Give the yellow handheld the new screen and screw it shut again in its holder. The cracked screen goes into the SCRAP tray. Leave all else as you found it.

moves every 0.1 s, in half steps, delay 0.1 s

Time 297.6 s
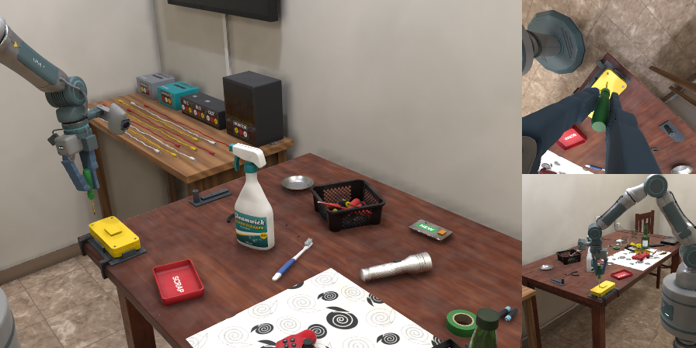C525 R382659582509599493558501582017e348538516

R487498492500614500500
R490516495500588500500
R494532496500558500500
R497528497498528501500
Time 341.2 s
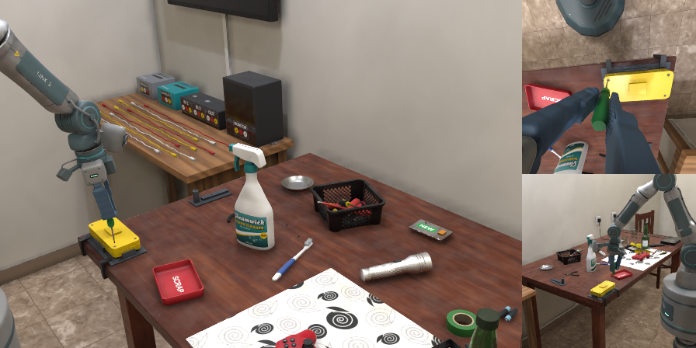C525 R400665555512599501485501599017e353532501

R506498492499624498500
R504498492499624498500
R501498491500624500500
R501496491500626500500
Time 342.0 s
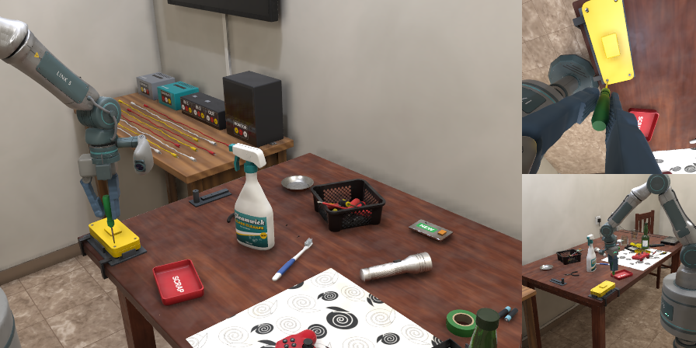C525 R402665552499599488600502503017e359536505

hold
R497498499499500498500
hold
R499496498500500500500
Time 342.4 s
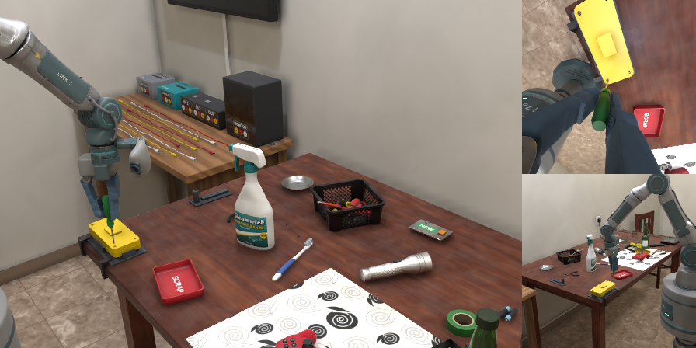C525 R401665552499599488600501498017e359536505

R499496498
hold
R497498499
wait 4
R497504499502506499500
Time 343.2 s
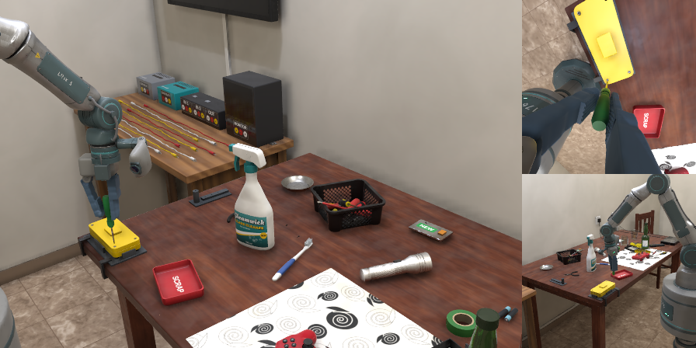C525 R401665552498599488600501498017e359536506

R497512499502508499500
R497512497502506499500
R497508499
R497504499
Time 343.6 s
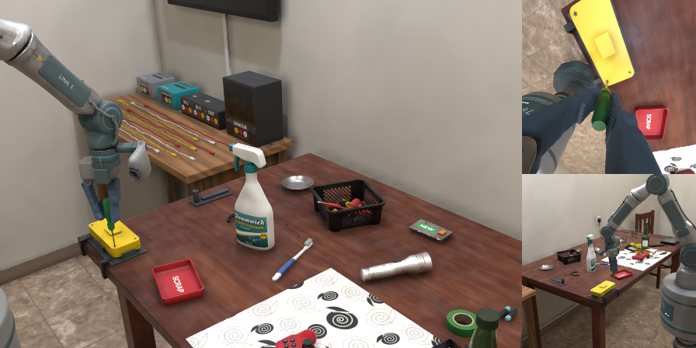C525 R401667552498599489600501494017e360536506

R497504499
hold
hold
R499500503500454500500
R499500504500408500500
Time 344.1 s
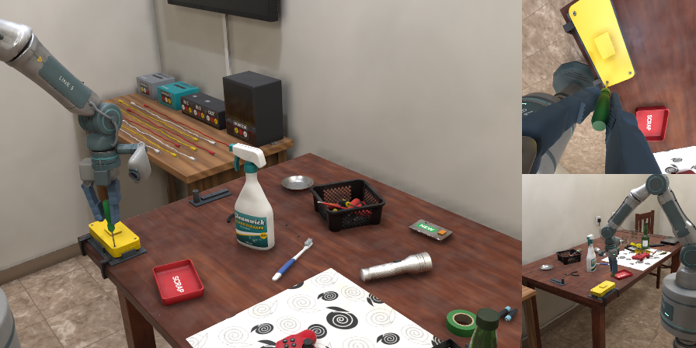C525 R401668552498599489600501494017e360537507

R498500507500384500500
R496500506502382499500
R494500506501380502500
R493500504501380502500
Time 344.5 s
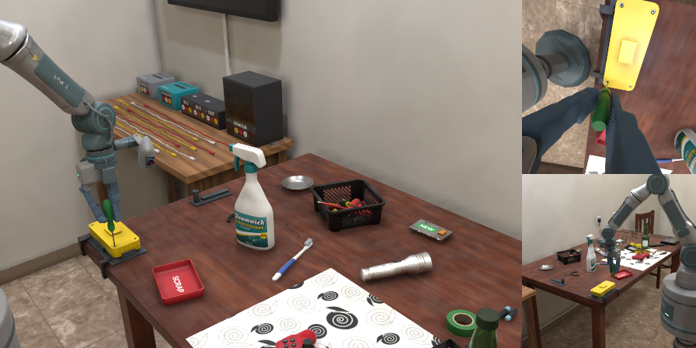C525 R401668554506599490580501560017e358536507

R490500503501382502500
R490500501502382499500
R489500499500382500500
R489500499500380500500
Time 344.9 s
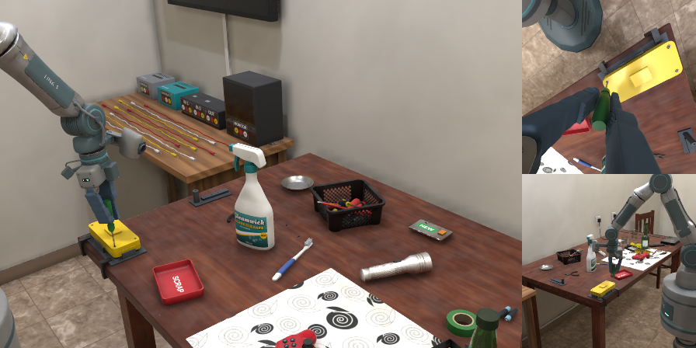C525 R400668555511599498509501600017e355534504

R489500497498382501500
R490500495500382500500
R491500492500384500500
R493500492498386501500
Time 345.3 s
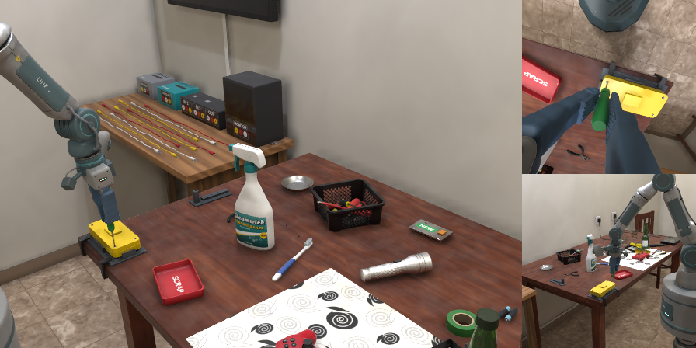C525 R398668555510599507433501574017e354532501

R493500492498388501500
R494500489498388501500
R496500489500386500500
R498500488500382500500
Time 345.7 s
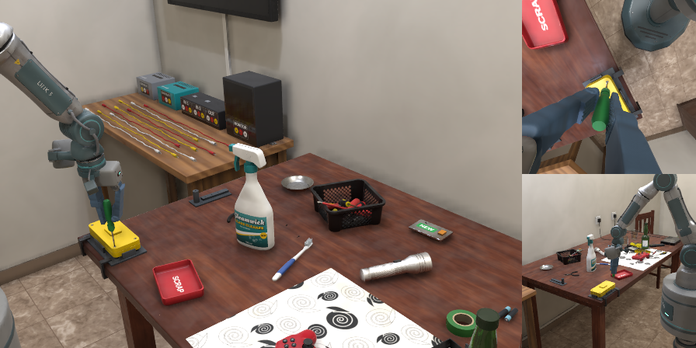C525 R397668554502599512400501504017e355532499

R501500489499382498500
R501500489499382498500
R503500491499382498500
R504500492499382498500
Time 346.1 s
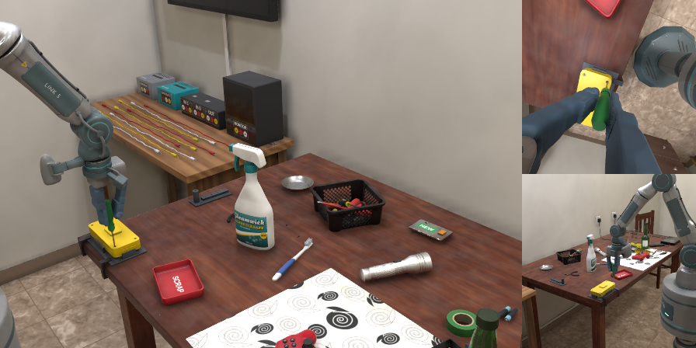C525 R397668552493599510429502429017e358533499

R506500494499382498500
R507500496499382498500
R508500498500382500500
R508500498500384500500
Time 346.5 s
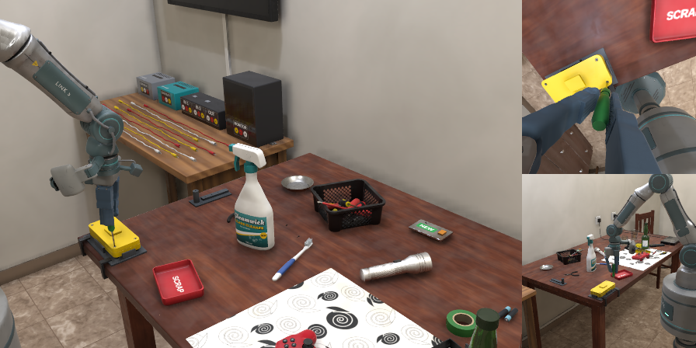C525 R398668551488599501504502400017e361535502

R504494499501428497500
R499486498501484497500
R493484498501548497500
R491488497500594500500
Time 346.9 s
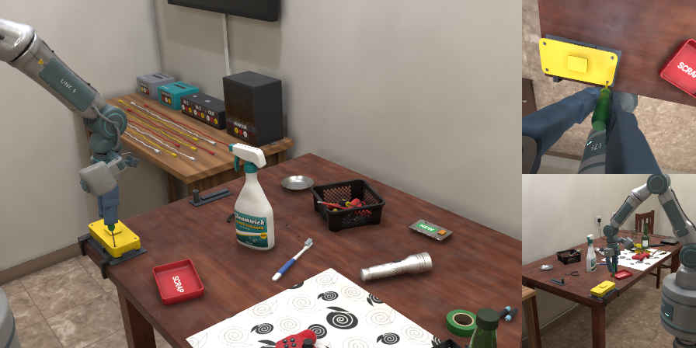C525 R400667551490599495552501415017e361536503

R489492499500618500500
R490494501501624502500
R490494503501624502500
R491494505501624502500
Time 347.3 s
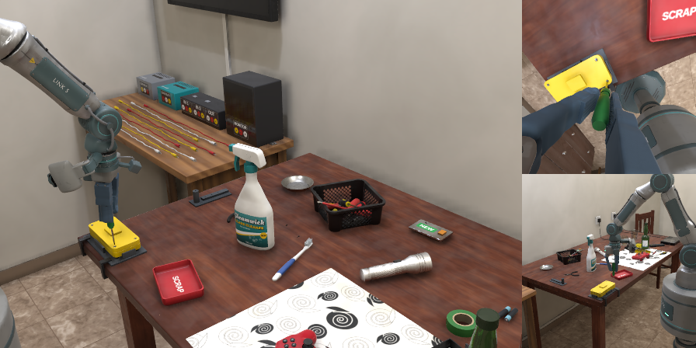C525 R398666551489599504481501402017e359534500

R494492506500622500500
R494492508500622500500
R496494508500622500500
R498498507500620500500
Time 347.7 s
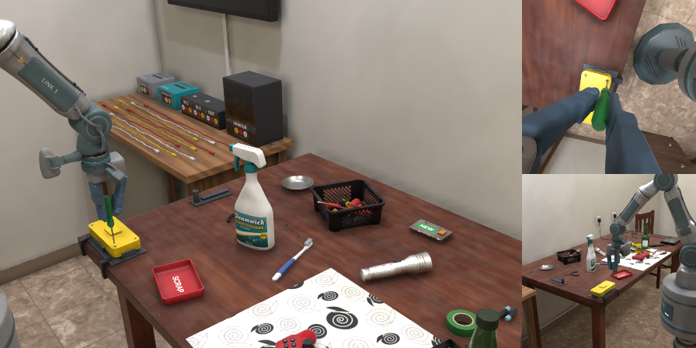C525 R397665552496599510413501451017e356532497

R502498506502618499500
R502496508502614499500
R504496505500614500500
R505496503500614500500
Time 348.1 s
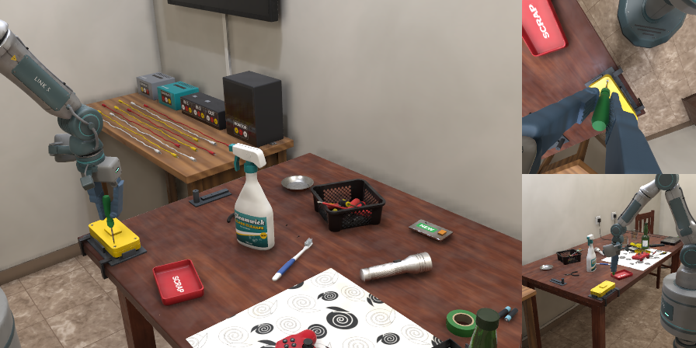C525 R397665554505599511405501532017e353531497

R505498503499616498500
R507498502499618498500
R506498500499622498500
R507498496500624500500
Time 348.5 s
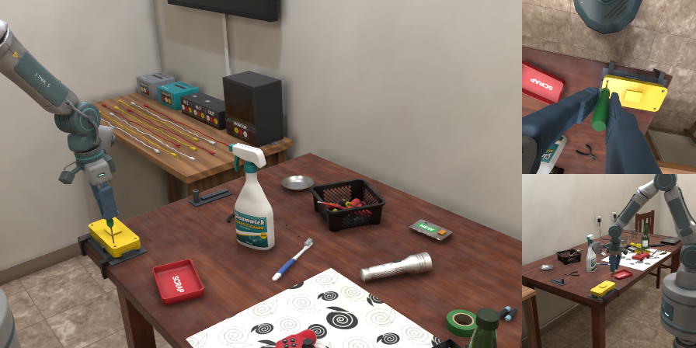C525 R399665555511599504458501591017e353532500

R507496496499626498500
R506496494499626498500
R506498492499624498500
R503498491500624500500
